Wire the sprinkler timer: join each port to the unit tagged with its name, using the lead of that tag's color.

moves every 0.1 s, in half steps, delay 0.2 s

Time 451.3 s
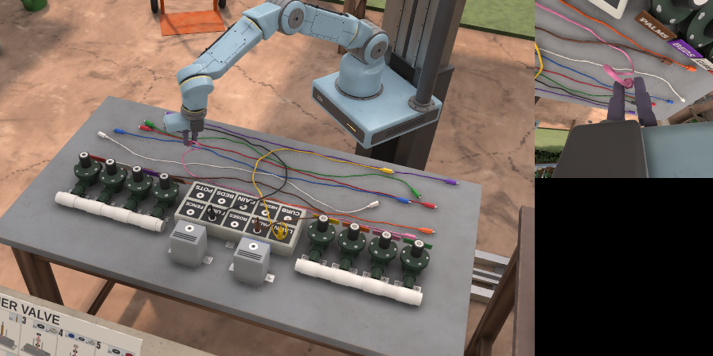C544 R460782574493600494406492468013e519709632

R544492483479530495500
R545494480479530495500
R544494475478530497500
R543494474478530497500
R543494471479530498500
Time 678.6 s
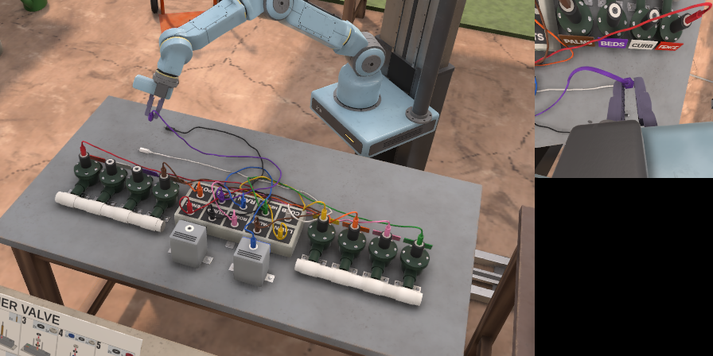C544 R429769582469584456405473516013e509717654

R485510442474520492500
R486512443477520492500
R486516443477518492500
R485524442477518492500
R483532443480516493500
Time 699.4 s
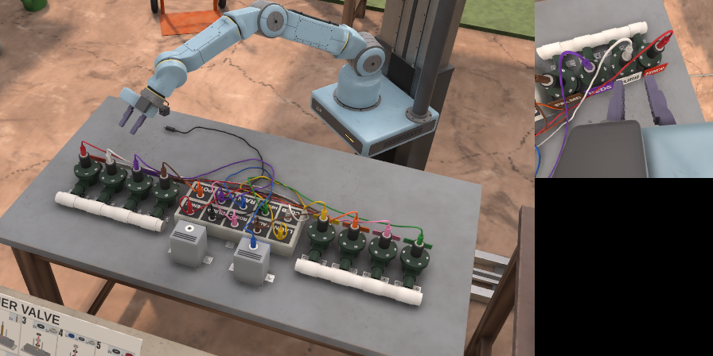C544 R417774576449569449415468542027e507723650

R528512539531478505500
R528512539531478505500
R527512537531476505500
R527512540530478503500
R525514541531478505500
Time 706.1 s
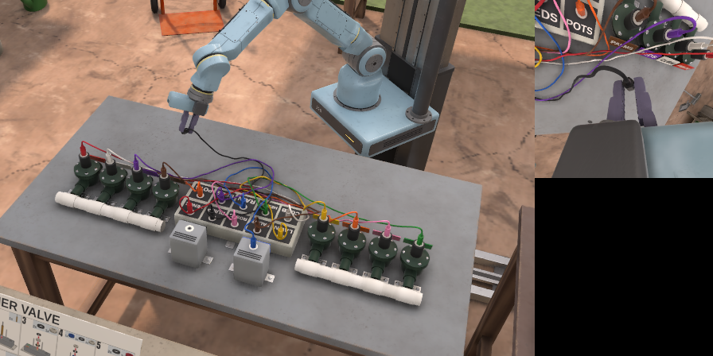C544 R456770568469588464408463488013e525705644

R513496416470522492500
R512500415471522491500
R511502413472522493500
R511504413471522494500
R512502415471520494500
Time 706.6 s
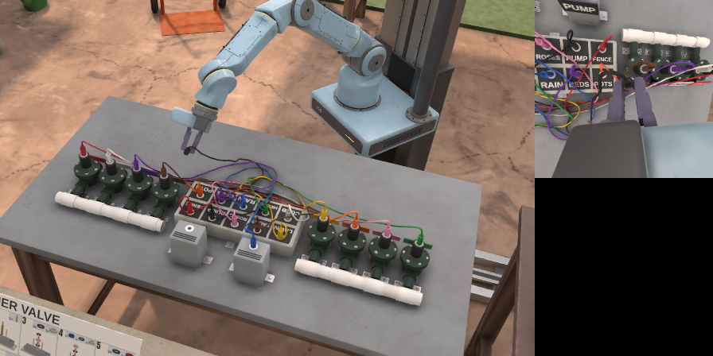C544 R459769545466579449406471517013e526712633

R511506417472520493500
R511508420475520493500
R509512421475518493500
R508518420475518493500
R505524422476516495500
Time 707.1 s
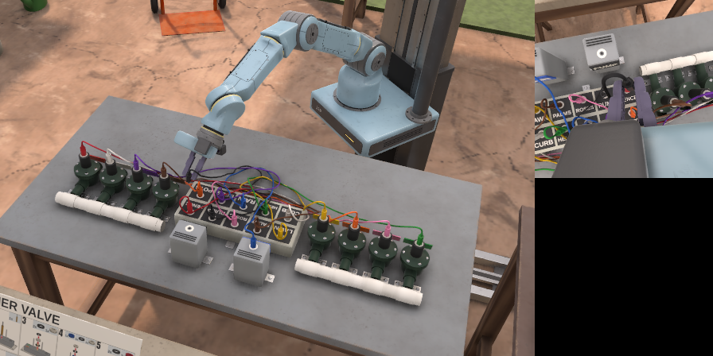C544 R462771522460567438410484541013e529723618

R504530428480514497500
R502536444486510498500
R500534463492506499500
R499520481
hold
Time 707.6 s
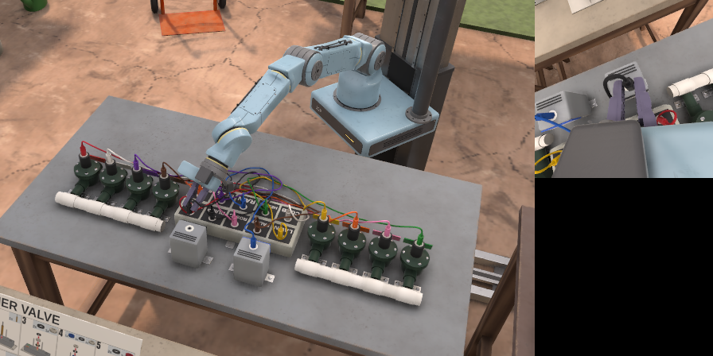C544 R463779504454558433416496554013e532742605

hold
hold
R500510500
R497516500
R497520500
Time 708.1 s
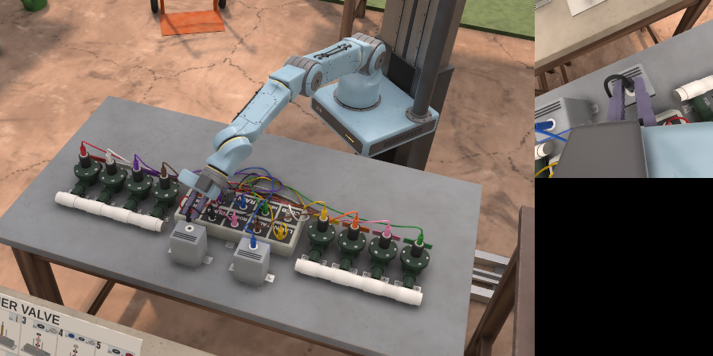C544 R463781503453557432416497555013e532744605

R499516498
R500510500
hold
hold
hold
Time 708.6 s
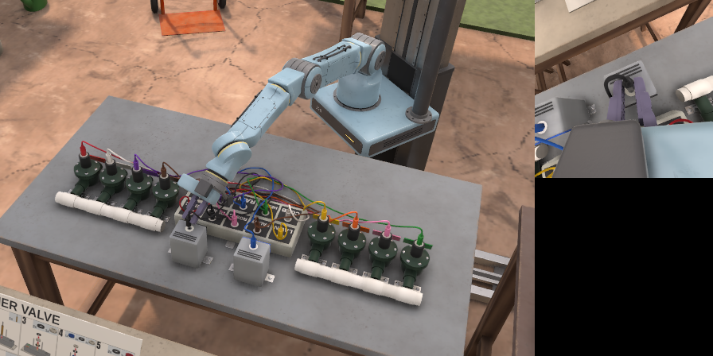C544 R462785503453557433416497555013e532746604

hold
R500496500
hold
hold
hold
R500504500
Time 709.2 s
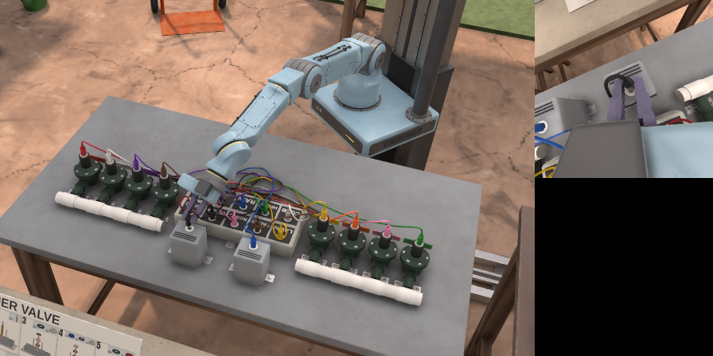C544 R462785503453557433416497555013e532745604

R500510500
R500512500
R500512500
R500510500
R500514500
R500520500
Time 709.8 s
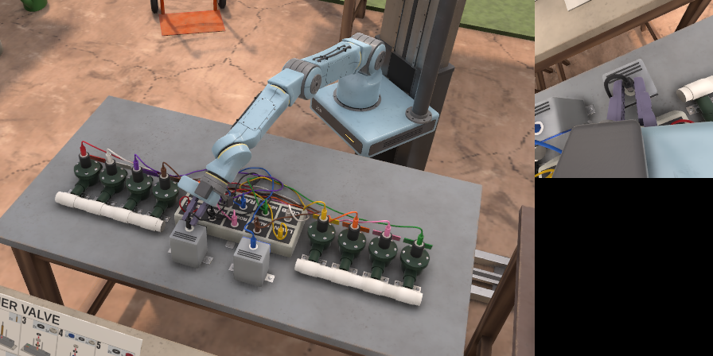C544 R462786503453557432416496555013e531746604

R500524500
R500530500
R500534500
R500540500
R499544498
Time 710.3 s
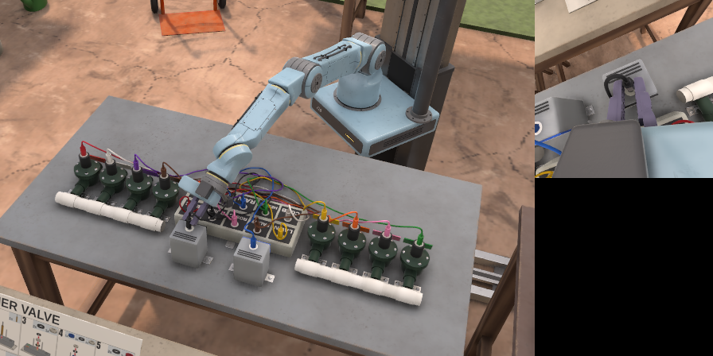C544 R462786503452555431416496555013e532745604

R499548498
R498504497502500499500
hold
hold
hold
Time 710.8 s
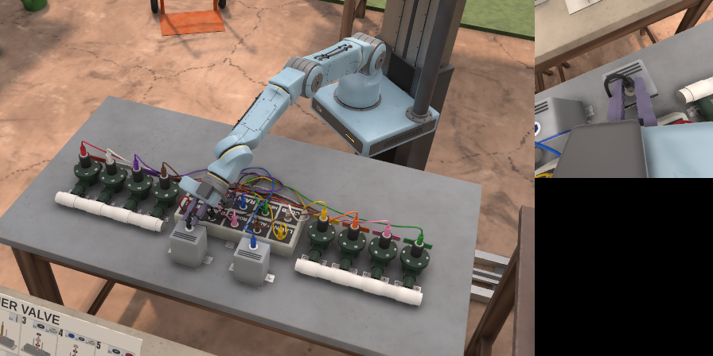C544 R462786503452555431416495555013e532745604

R500504500500500500500
hold
R500502500
R501502502
R502502503
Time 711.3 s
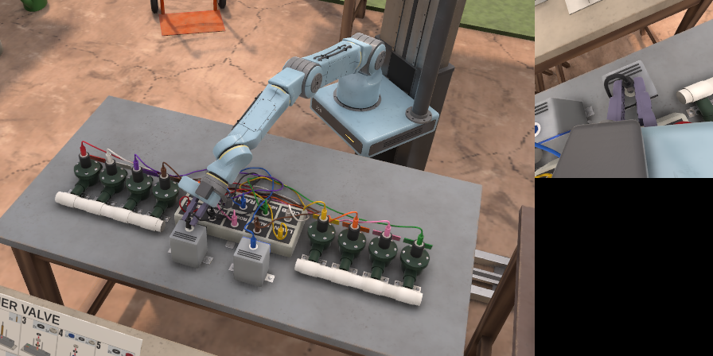C544 R462787503452554431416495555013e532745604

R502502503
R501504502
R501508502
R501508502
R500508500
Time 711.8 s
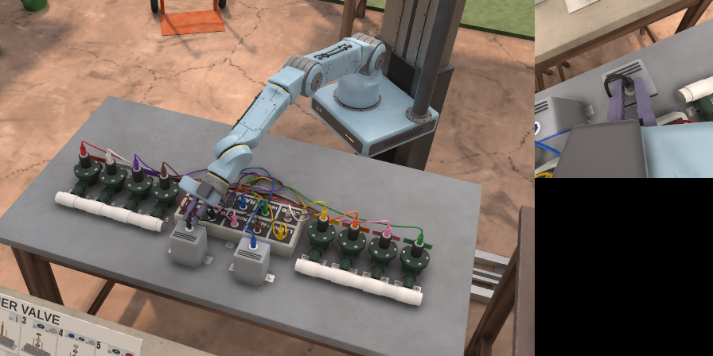C544 R462787503452554431416495555013e532743605

R500508500
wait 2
R500510500
R500514500
R500520500
R497522500
R497524500
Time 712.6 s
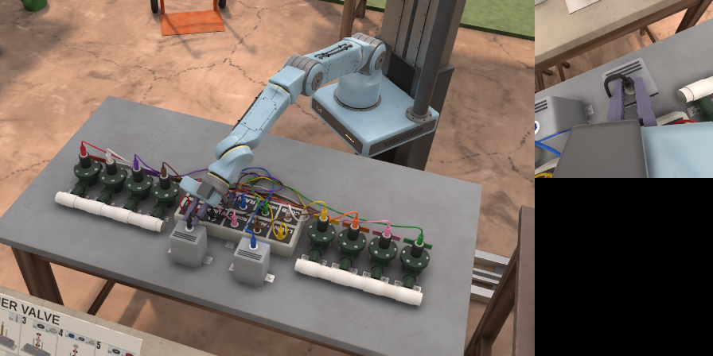C544 R463787503452554431416495555013e532743605

R497528500
R497532500
R497536500
R497542500
R498540501
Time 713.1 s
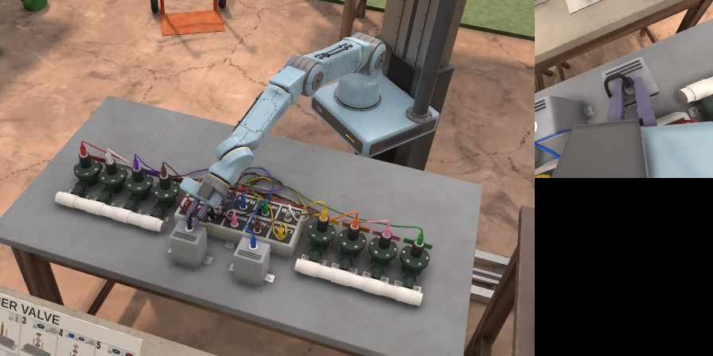C544 R463788503451553430416495555013e532744604

R498542501
R499504498502500499500
R499504498505500496500
hold
hold
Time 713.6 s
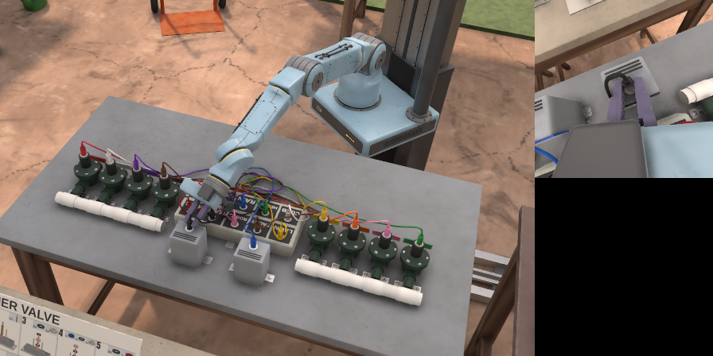C544 R463789503451552430416495555013e532744605

R498504501500500500500
hold
R498504501502500499500
R498502501
R498500501
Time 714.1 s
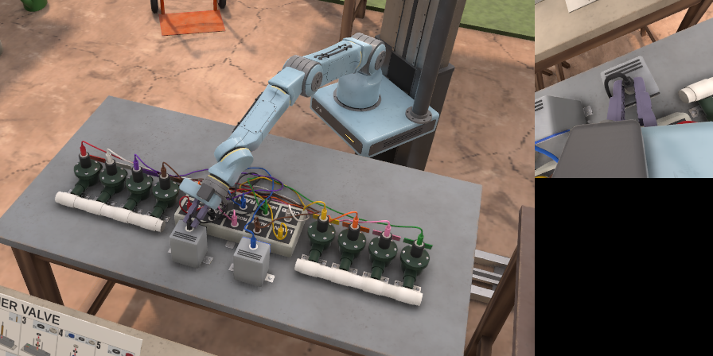C544 R463789503452553430416495555013e532744605

R498500501502500499500
hold
hold
R500500500500502500513
hold
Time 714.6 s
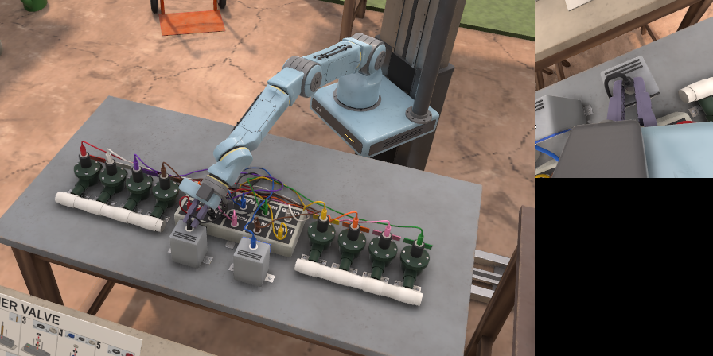C544 R463789503453554431416496554013e532744605

hold
hold
R501498504
R509490513
R519480526
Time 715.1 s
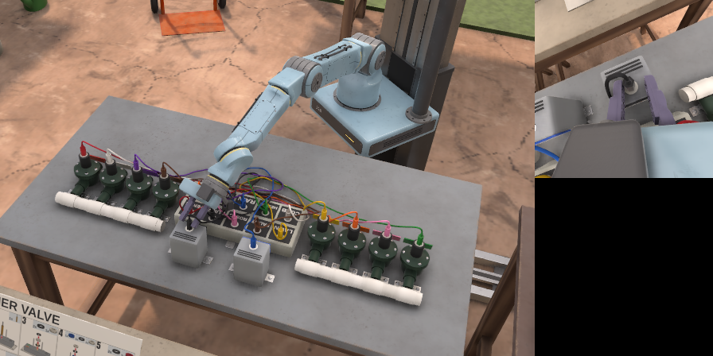C544 R463789503452554431417496555026e532744605

R529468536
R531466539
R530468538
R525474534
R515484521
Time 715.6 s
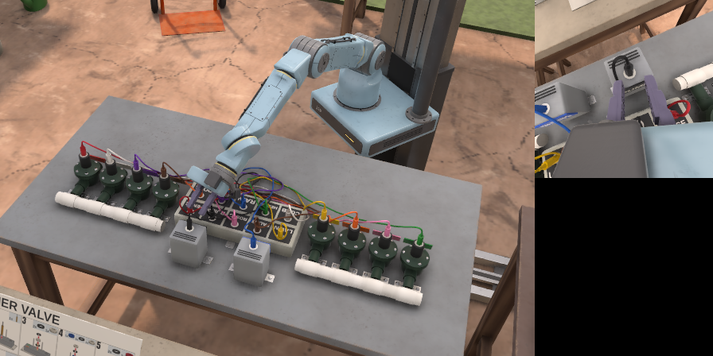C544 R469782511452554431417496555026e538725610

R505494506
hold
hold
R503486515505500496540
R509470533510500493540
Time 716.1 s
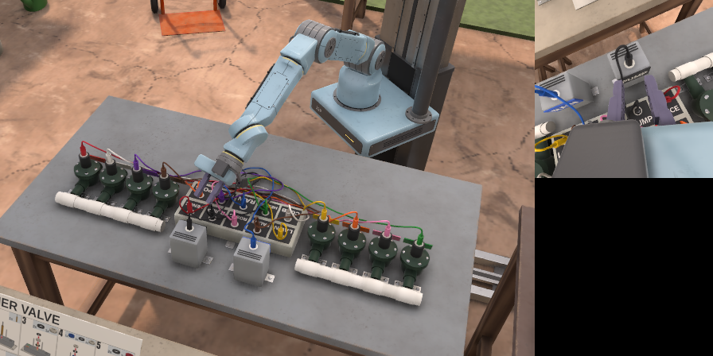C544 R472779515452554431417496555026e539721612

R517452557516500491540
R524450574521502487535
R529452583521502485500
R530456589522502486500
R529462590522500486500
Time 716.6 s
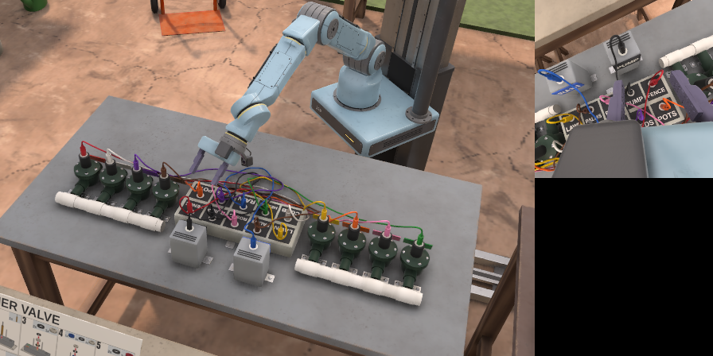C544 R476769528456566439417496555071e542705625

R529466588522500486500
R522476571518502487500
R517484550513500491500
R508494524
hold
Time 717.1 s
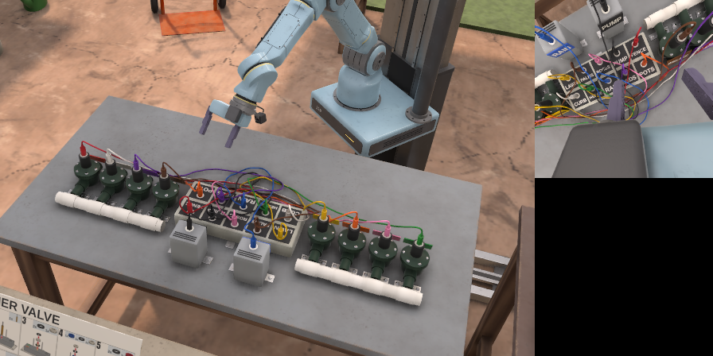C544 R484760550465581452417496555072e547693638

hold
R500502500
hold
hold
hold
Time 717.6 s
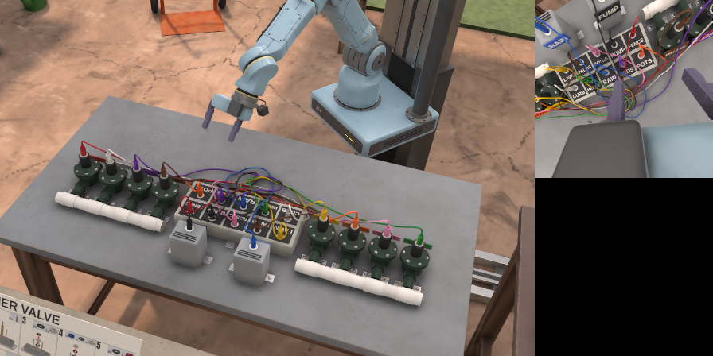C544 R484759552466582454416496554072e547693639

hold
hold
hold
hold
hold
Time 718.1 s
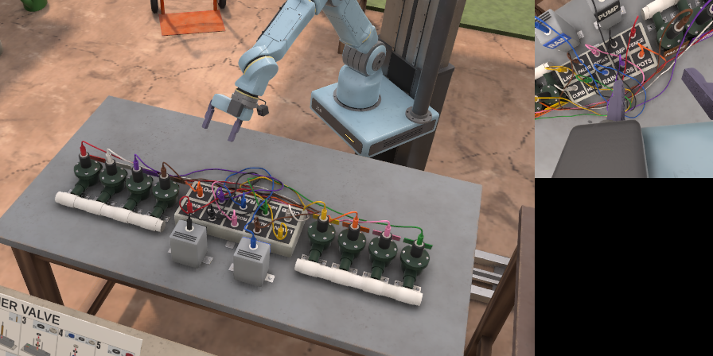C544 R484759552466582454416496554072e547693639

hold
hold
hold
hold
hold
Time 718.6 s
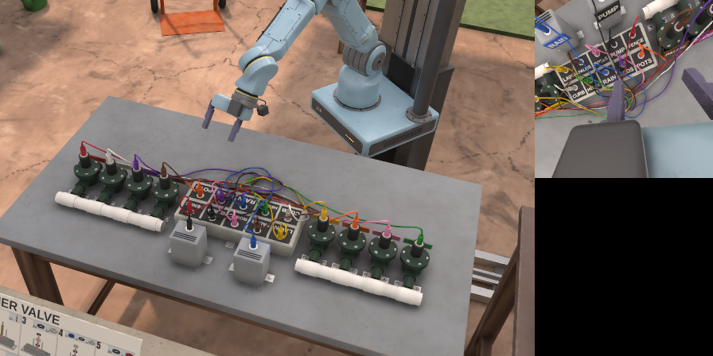C544 R484759552466582454416496554072e547693639

done
